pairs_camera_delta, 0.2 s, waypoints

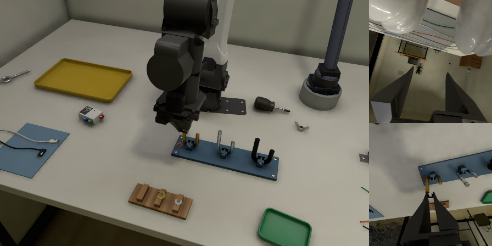R -1 9 631, -9 85 52, 95 23 -20, 13. L 638 105 483, -24 91 -33, 97 22 -12, 75. Camera 503, 2 -75 -66

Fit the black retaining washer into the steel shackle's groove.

R: position x=+42 y=+15 z=-16 rotation rx=-0.2 ry=-0.3 rz=-0.7 grip=-9
